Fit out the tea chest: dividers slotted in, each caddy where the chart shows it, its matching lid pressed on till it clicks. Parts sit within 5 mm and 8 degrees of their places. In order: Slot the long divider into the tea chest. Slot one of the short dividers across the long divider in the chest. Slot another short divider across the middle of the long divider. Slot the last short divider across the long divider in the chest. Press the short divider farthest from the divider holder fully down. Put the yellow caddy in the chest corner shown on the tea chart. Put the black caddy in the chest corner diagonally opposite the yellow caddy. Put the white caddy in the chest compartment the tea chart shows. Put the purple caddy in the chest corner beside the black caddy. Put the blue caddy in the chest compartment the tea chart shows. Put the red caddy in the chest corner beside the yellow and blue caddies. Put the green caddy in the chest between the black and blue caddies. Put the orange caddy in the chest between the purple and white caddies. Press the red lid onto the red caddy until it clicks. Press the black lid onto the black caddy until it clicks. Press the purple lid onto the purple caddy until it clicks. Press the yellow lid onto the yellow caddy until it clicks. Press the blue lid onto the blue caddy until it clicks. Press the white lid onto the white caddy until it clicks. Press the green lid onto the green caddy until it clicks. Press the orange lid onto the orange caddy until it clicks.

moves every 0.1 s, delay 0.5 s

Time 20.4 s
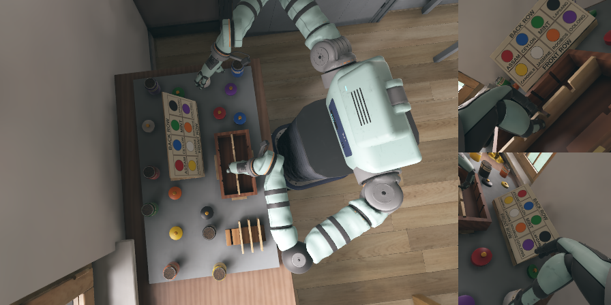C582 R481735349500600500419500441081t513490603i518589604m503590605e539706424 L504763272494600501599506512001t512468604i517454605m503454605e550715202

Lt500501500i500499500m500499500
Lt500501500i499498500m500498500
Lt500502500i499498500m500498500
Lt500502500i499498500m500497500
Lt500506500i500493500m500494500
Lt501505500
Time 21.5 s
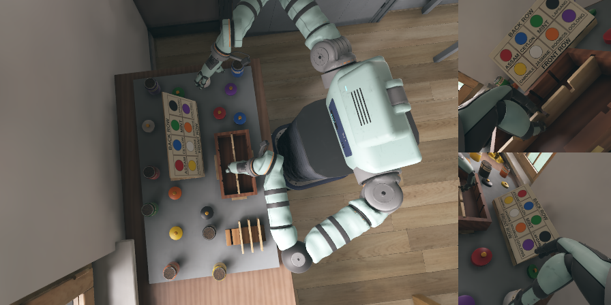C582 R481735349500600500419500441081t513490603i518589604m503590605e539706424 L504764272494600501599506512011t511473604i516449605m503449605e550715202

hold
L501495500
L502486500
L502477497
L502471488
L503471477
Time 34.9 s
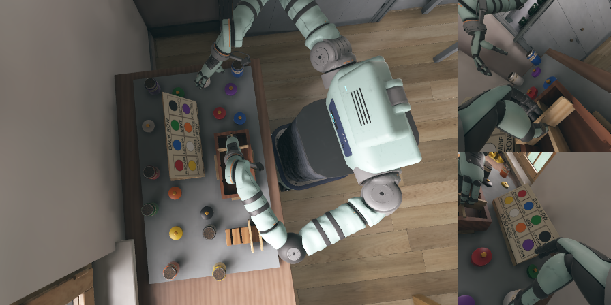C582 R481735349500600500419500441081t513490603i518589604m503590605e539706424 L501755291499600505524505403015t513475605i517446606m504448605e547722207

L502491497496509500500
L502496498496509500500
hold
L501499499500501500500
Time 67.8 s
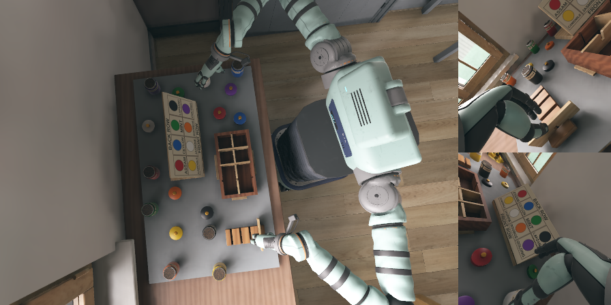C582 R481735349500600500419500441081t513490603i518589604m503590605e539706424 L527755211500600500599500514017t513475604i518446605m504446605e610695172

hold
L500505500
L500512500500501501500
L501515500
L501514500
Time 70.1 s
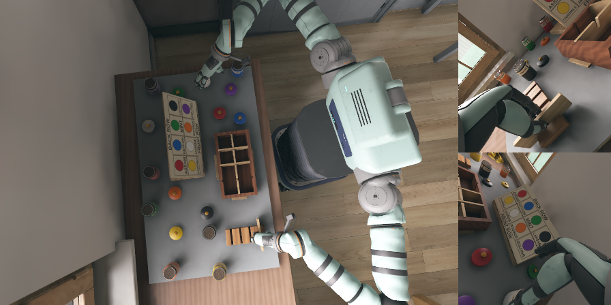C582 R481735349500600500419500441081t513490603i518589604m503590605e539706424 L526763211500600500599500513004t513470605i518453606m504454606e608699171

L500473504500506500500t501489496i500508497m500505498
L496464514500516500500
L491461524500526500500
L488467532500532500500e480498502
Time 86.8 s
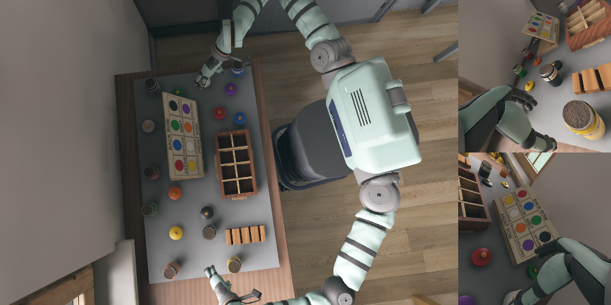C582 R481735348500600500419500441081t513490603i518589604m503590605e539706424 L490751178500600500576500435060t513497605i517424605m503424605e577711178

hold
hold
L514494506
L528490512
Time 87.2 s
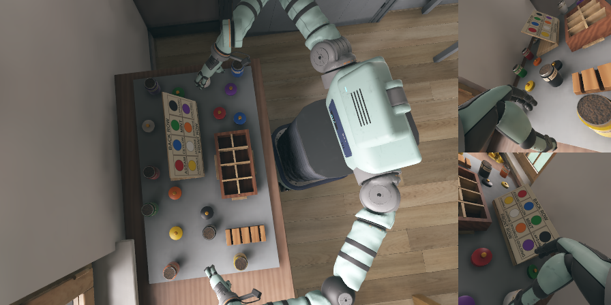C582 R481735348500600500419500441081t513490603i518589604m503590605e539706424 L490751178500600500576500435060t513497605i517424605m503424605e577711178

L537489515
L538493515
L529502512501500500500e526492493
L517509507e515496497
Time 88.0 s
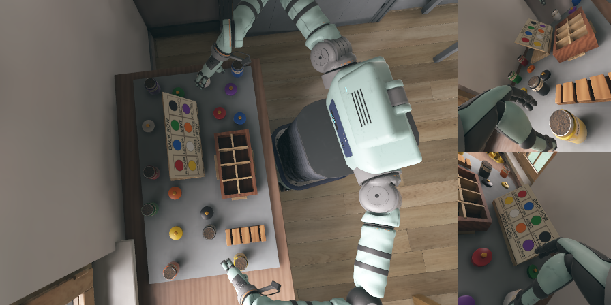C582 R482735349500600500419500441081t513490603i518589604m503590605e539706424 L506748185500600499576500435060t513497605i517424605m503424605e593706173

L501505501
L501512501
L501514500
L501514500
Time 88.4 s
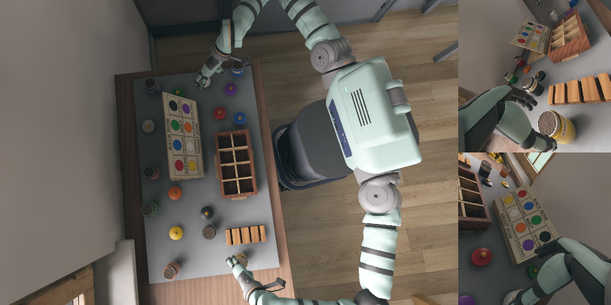C582 R481735348500600500419500441081t513490603i518589604m503590605e539706424 L508751187500600500576500435060t513497605i517424605m503424605e598705172

L501511501
L501507501
L501502500
hold
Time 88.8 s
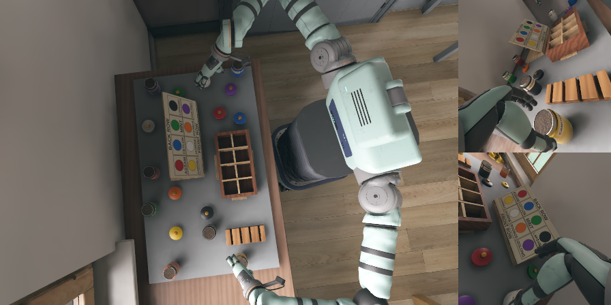C582 R481735348500600500419500441081t513490603i518589604m503590605e539706424 L509754187500600500576500435060t513497605i517424605m503424605e598706172

hold
Lt500498500i500502500m500503500
Lt500496500i500504500m500505500
Li500504500
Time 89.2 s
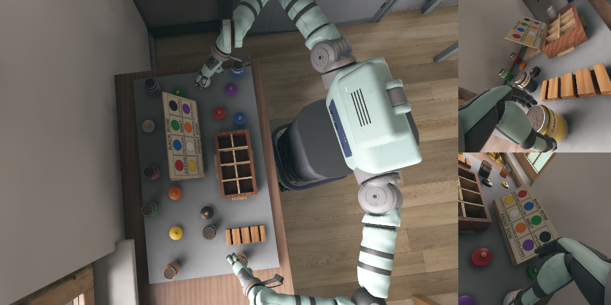C582 R481735348500600500419500441081t513490603i518589604m503590605e539706424 L509759187500600500576500435060t513497605i517424605m503424605e597709172

Lt500496500i500505500m500505500
Lt500497500i500505500m500505500
Lt500497500i500505500m500505500
Lt500496500i500505500m500505500
Li500505500m500506500
Lt500498500i500501500m500501500
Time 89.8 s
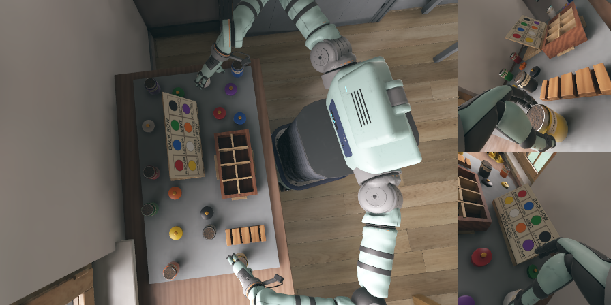C582 R481735348500600500419500441081t513490603i518589604m503590605e539706424 L509759187500600500576500435053t513494605i517428605m503429606e597709172

Lt500491499i500504499m500502499
Lt501484498i500508499m500503498
Lt501483498i500510499m500505499
L501496501t501483497i500512498m500508498
L501486502
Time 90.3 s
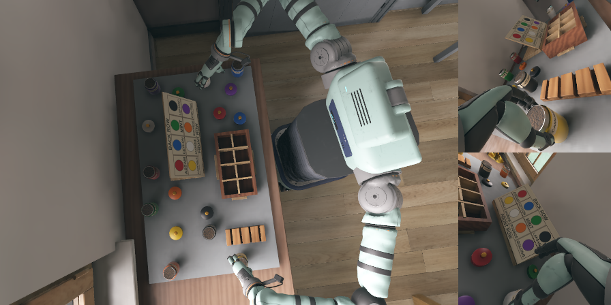C582 R481735348500600500419500441081t513490603i518589604m503590605e539706424 L508759187500600500576500435045t513492605i517434606m503435606e597709172

L502475506
L503466518
L503460531
L504464542
R501499501 L505471551500500500500
L505478556
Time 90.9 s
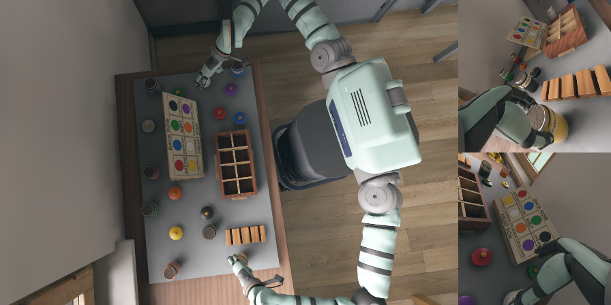C582 R481735348500600500419500441081t513490603i518589604m503590605e539706424 L508757187500600500576500435043t513490604i518434605m503435605e597708172

L505483558
L506488559e479495506
L506492559
L506496559
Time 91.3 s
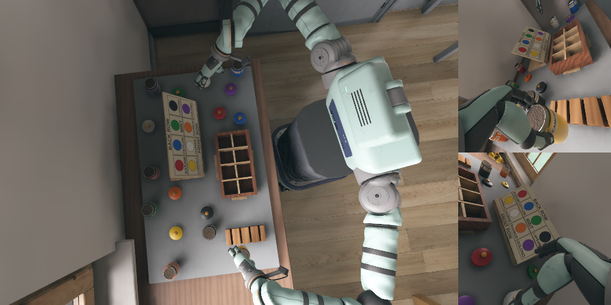C582 R482735348500600500419500441081t513490603i518589604m503590605e539706424 L509742199500600500576500435043t513490604i518435605m503435605e598701172

L506501558
L505506549
L504511538
L503515523
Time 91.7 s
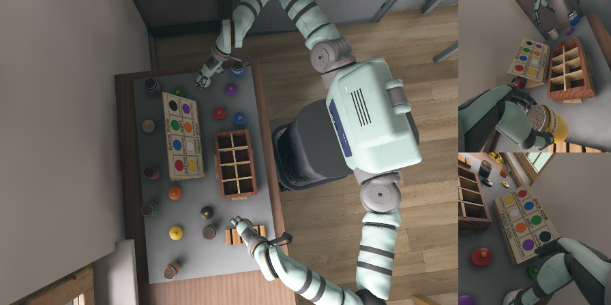C582 R481735348500600500419500441081t513490603i518589604m503590605e539706424 L511735225500600499576500435043t513490604i518435605m503435605e592698174

L502516509
L502510502
hold
L501499500
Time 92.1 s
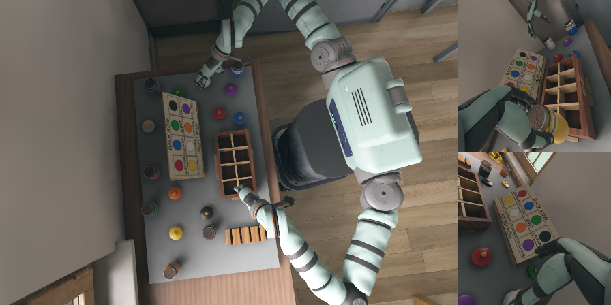C582 R481735349500600500419500441081t513490603i518589604m503590605e539706424 L513736249500600499576499435043t513490604i518435605m503435605e578699179

hold
hold
hold
L501498499
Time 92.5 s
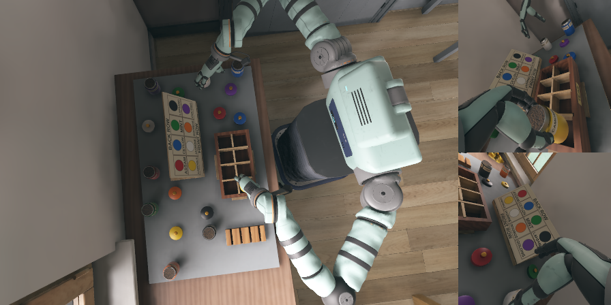C582 R481735349500600500419500441081t513490603i518589604m503590605e539706424 L514742256500600500576500435043t513490604i518435605m503435605e574702180

L502498498
hold
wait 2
L500501501
L500504501
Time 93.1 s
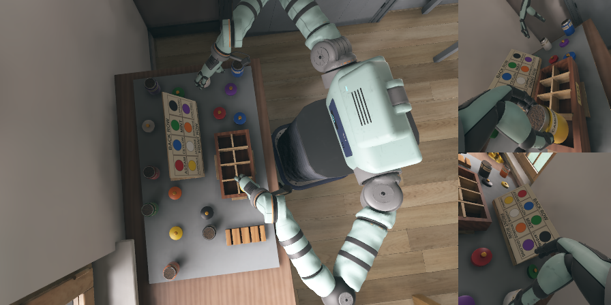C582 R481735349500600500419500441081t513490603i518589604m503590605e539706424 L513742256500600500576500435043t513490604i518435605m503435605e574703180

L500506500
L501508500
L502508500
L501509500
L501513500
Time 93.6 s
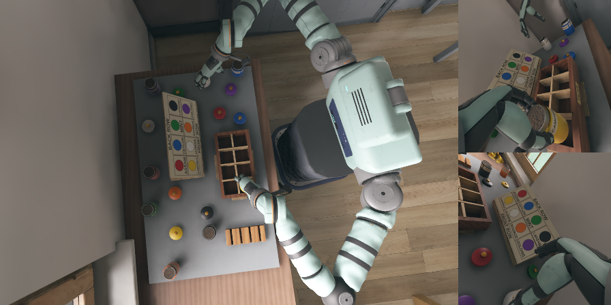C582 R481735349500600500419500441081t513490603i518589604m503590605e539706424 L513743256500600500576500435043t513490604i518435605m503435605e574703180

L501517500t500482498m501506499
L501515500
L501511499
L502506500
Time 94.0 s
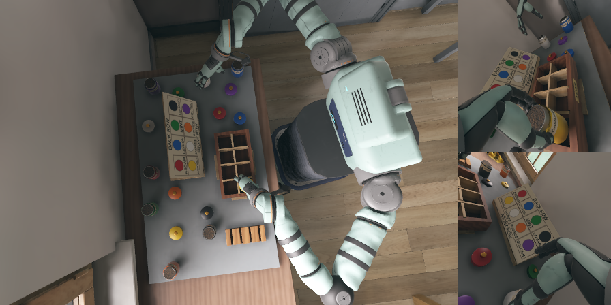C582 R481735349500600500419500441081t513490603i518589604m503590605e539706424 L513747256500600500576500435043t513490604i518435605m503435605e574705180

L502503500
L501501500
hold
hold
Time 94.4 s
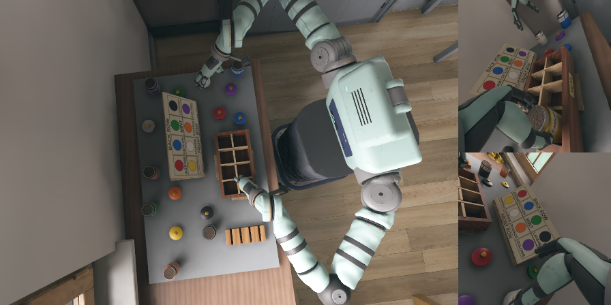C582 R481735349500600500419500441081t513490603i518589604m503590605e539706424 L513754256500600500576500435043t513490604i518435605m504435605e574709180

Lt501486498i499508499m500505499
Lt500495500i500503500m500502500
Lt500501500i500499500m500499500
Lt500501500i500499500
Lt500502500i500498500m500498500
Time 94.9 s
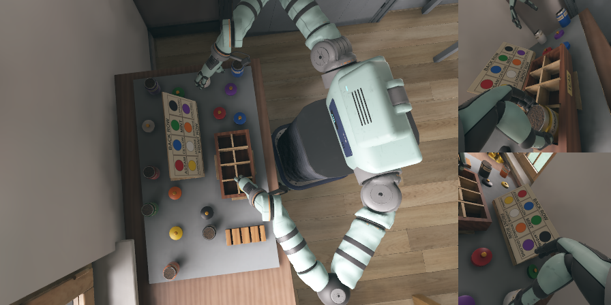C582 R481735349500600500419500441081t513490603i518589604m503590605e539706424 L513756256500600500576500435043t512490604i518435605m504435605e574711180

Lt500502500i500498500m500497500
Lt500505500i500493500m500493500
Lt500505500i500493500m500492500
Lt500503500i500494500
hold
L501497500
L501487500
L500476498
L494472490
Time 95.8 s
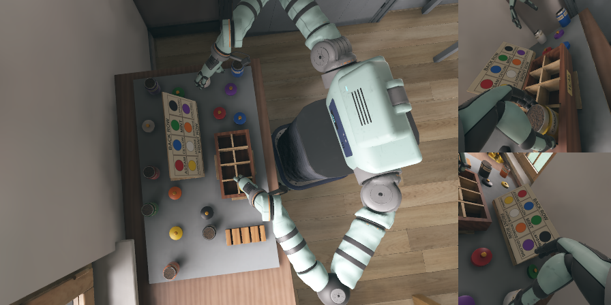C582 R481735349500600500419500441081t513490603i518589604m503590605e539706424 L513756256500600500576500435056t512496605i518427605m504428605e574711180

L486473480
L478478470
L472485462
L469490458
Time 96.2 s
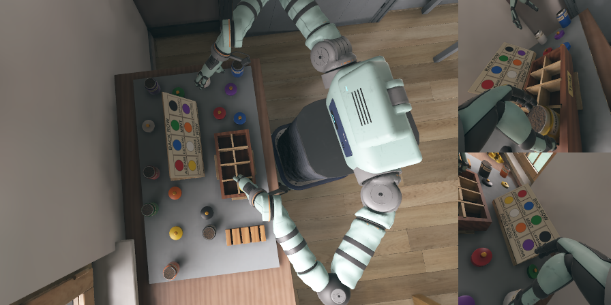C582 R481735349500600500419500441081t513490603i518589604m503590605e539706424 L513754256500600500576500435059t512497605i518425605m504425605e574709180

L469495458
L469499459
L469503459
L471508461
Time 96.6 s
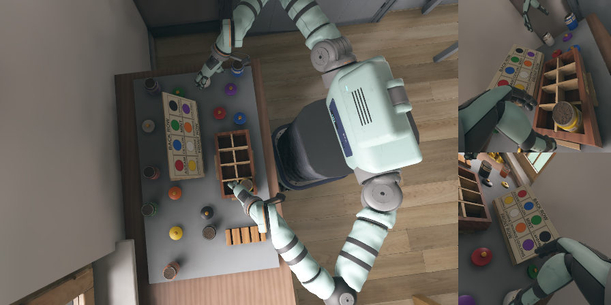C582 R481735349500600500419500441081t513490603i518589604m503590605e539706424 L507743248500600500576500435059t512497605i518425605m504425605e575704179

L474514465
L483518476
L492519488
L498512496
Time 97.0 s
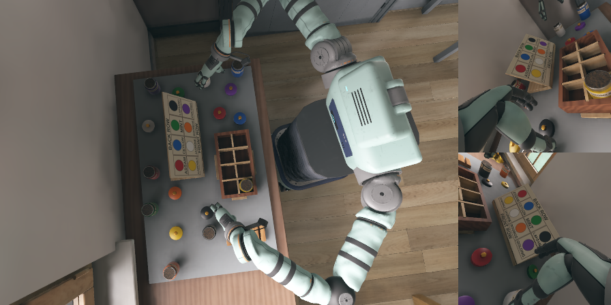C582 R481735349500600500419500441081t513490603i518589604m503590605e539706424 L493741229501600501576500435059t512497605i518425605m504425605e574706180

hold
L501499500
hold
L501500500
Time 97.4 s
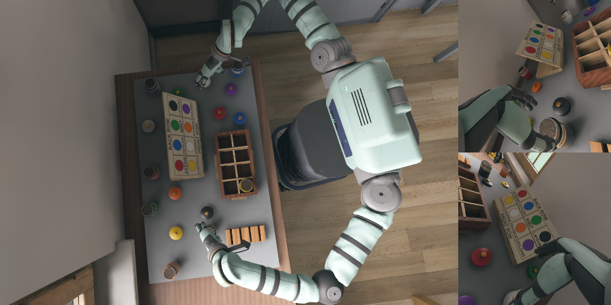C582 R481735348500600500419500441081t513490603i518589604m503590605e539706424 L482747214501600501576500435059t512497605i518425605m504425605e569711183

L499505500
L498511499
L499514499
L501514499
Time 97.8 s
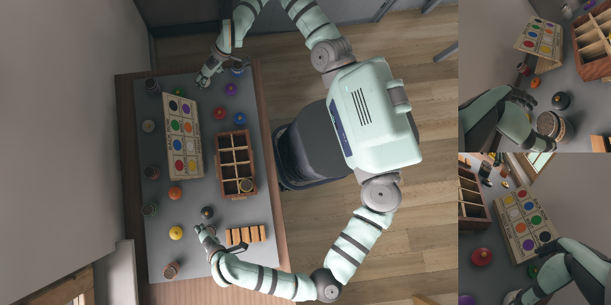C582 R482735349500600500419500441081t513490603i518589604m503590605e539706424 L481751213500600500576500435059t512497605i518425605m504425605e569712183

L501511500
L501506500
L501502500
hold
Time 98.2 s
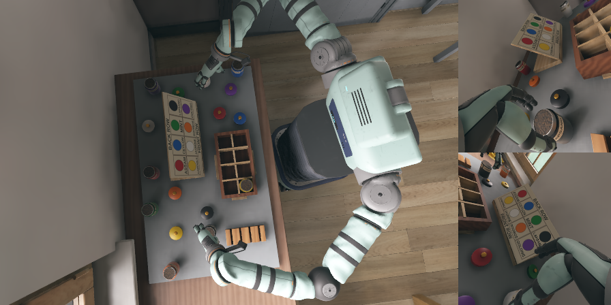C582 R481735349500600500419500441081t513490603i518589604m503590605e539706424 L480754213500600500576500435059t512497605i518425605m504425605e568714184

hold
Lt500497500i500503500m500503500
Lt500495500i500505500m500505500
Li500505500
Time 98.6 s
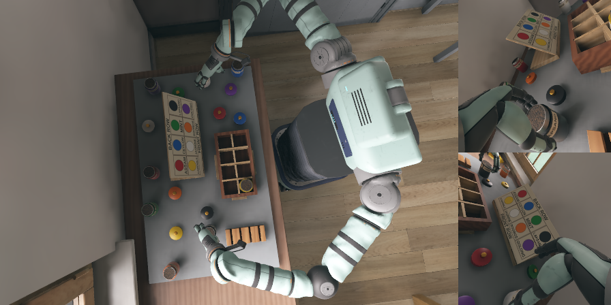C582 R481735349500600500419500441081t513490603i518589604m503590605e539706424 L480759212500600500576500435059t512497605i518425605m504425605e568717184

Lt500495500i500505500m500505500
Lt500496500i500505500m500505500
Lt500496500i500505500m500505500
Lt500501500i500505500m500505500
Lt500501500i500499500m500502500
Lt501493500i500503500
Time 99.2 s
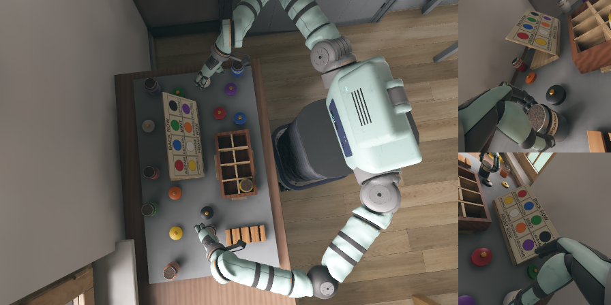C582 R481735349500600500419500441081t513490603i518589604m503590605e539706424 L480759212500600500576500435051t512493605i518429605m504429605e568717184

Lt501485499i500506499m500502499
L502496500t501481498i499511499m500504499
L502486503
L502473508t501483497i499512498m500507498e498485500
L505465521
L508462535
